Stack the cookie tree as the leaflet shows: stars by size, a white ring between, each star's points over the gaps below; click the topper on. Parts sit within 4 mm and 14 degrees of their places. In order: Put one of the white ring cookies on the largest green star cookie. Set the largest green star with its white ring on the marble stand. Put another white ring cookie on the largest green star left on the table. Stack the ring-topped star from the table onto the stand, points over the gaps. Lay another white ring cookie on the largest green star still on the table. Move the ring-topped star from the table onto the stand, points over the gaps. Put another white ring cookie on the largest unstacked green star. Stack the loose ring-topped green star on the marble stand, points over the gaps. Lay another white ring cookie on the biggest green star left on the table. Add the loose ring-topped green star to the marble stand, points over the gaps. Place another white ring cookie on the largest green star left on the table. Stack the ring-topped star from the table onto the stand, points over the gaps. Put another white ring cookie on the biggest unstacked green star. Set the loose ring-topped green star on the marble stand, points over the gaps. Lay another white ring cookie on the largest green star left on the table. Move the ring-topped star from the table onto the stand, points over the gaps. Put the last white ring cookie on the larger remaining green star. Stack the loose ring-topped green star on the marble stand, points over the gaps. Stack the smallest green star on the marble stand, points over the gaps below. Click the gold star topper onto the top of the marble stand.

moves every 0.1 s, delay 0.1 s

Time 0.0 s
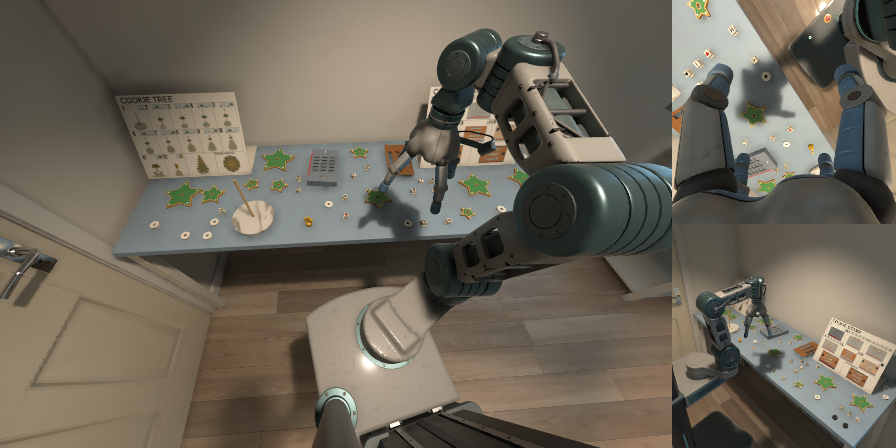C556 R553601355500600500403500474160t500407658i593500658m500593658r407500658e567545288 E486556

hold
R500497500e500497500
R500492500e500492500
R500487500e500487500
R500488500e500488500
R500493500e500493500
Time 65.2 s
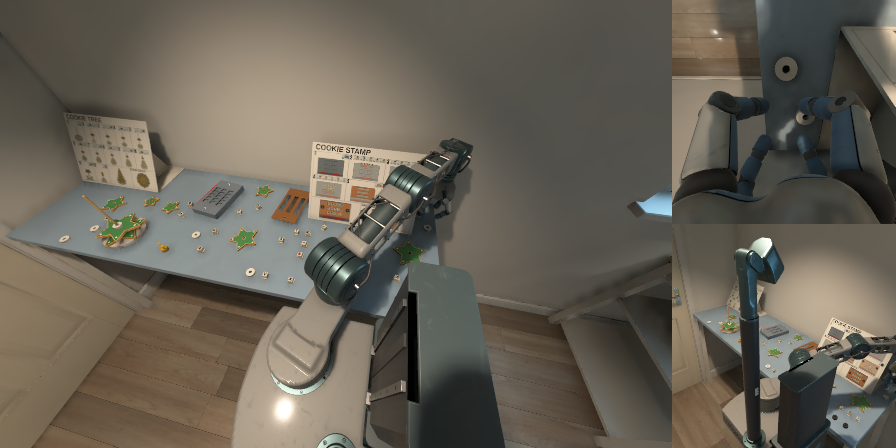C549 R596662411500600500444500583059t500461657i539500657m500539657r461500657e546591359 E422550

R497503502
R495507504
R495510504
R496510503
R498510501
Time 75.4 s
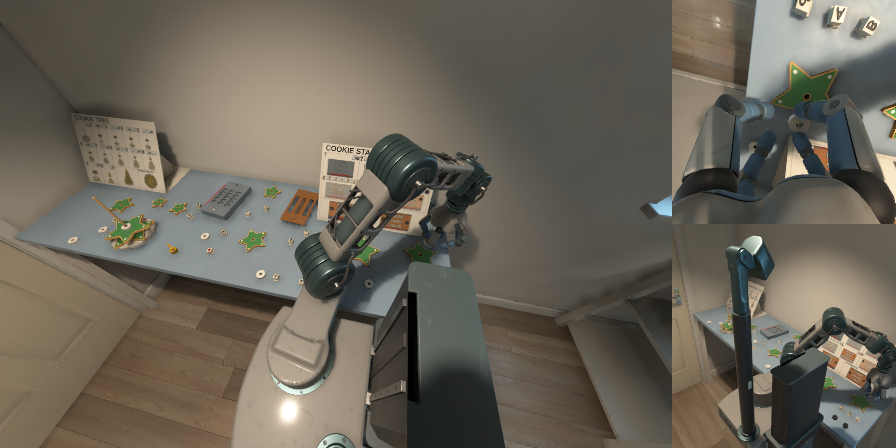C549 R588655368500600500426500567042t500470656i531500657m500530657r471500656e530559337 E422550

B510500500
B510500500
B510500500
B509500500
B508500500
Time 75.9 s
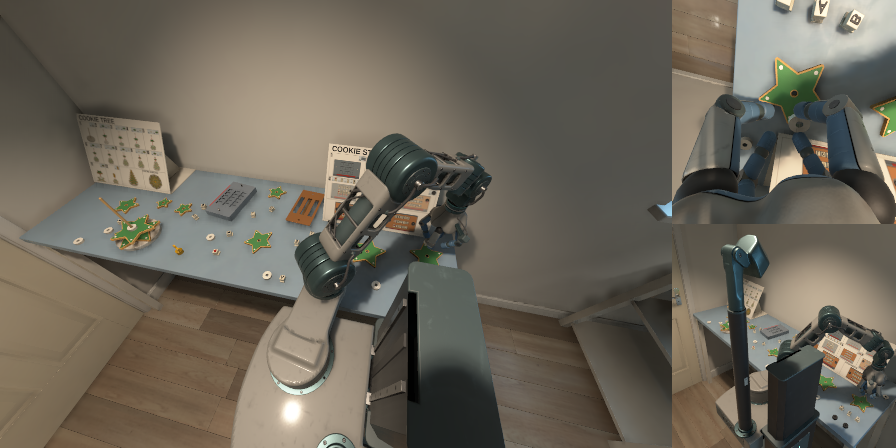C549 R587656368500600500426500567042t500470656i531500657m500530657r471500656e530559337 E422550

B507500501
B506500501
B505500500
B505500500
B504500500
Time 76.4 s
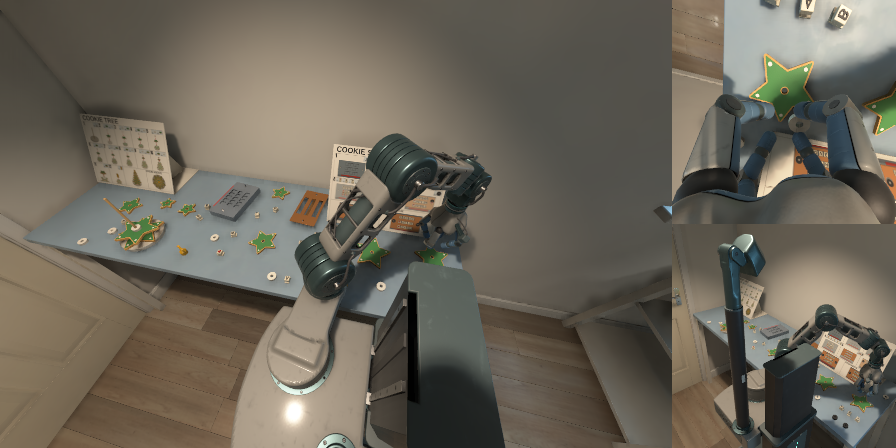C549 R587656368500600500426500567042t500470656i531500657m500530657r471500656e530559337 E422550

hold
B501500500
hold
B501500500
B502500500
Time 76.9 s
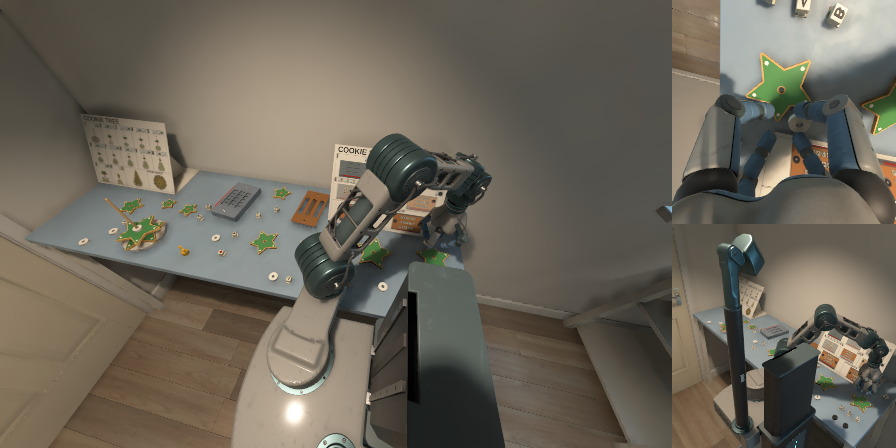C549 R588655368500600500426500567042t500470656i531500657m500530657r471500656e530559337 E422550

B504500500
B505500500
B505500500
B506500500
B507500500
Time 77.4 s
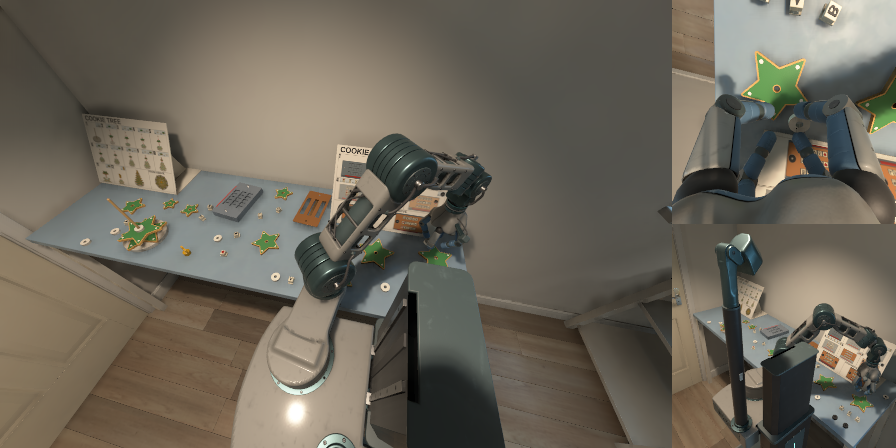C549 R587656368500600500426500567042t500470656i531500657m500530657r471500656e530559337 E422550

B508500500
B509500501
B509500501
B509500501
B510500500
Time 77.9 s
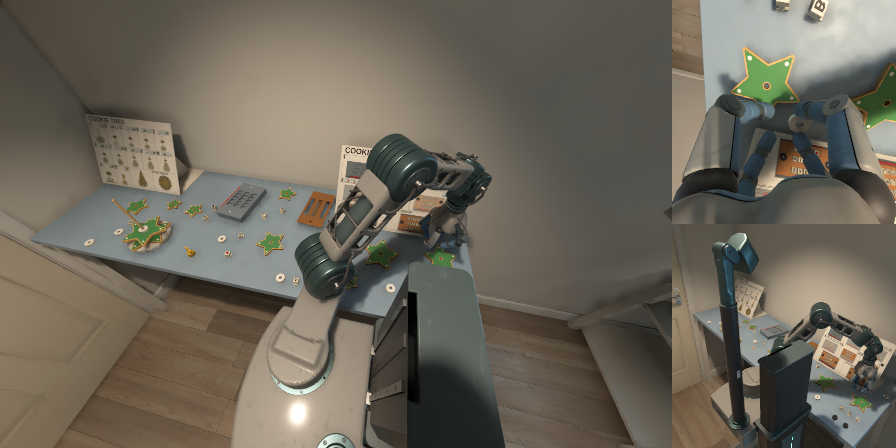C549 R588655368500600500426500567042t500470656i531500657m500530657r471500656e530559337 E422550

B511500500
B510500500
B510500500
B510500500
B510500500
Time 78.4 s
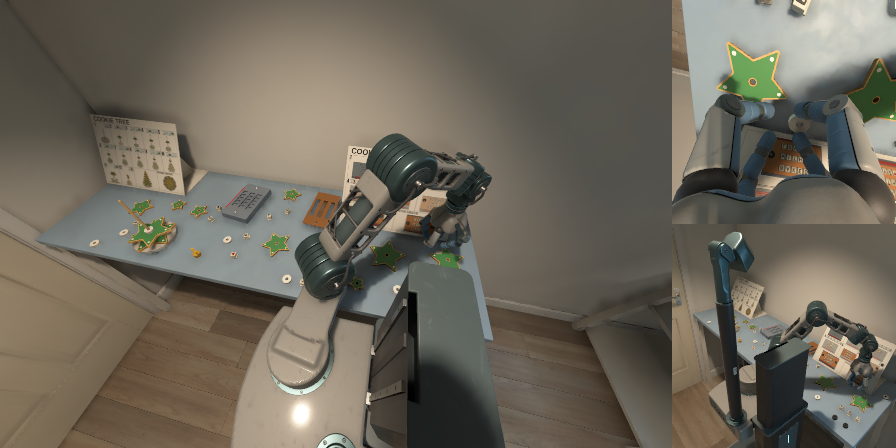C549 R587656368500600500426500567042t500470656i531500657m500530657r471500656e529559337 E422550

B509500501
B509500501
B508500500
B507500500
B506500500
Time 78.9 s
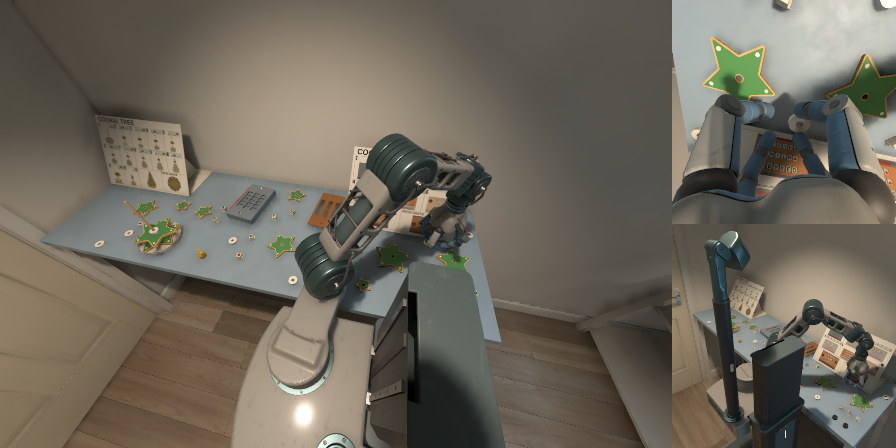C549 R588655368500600500426500567042t500470656i531500657m500530657r471500656e530559337 E422550

B506500500
B505500500
B504500500
hold
hold
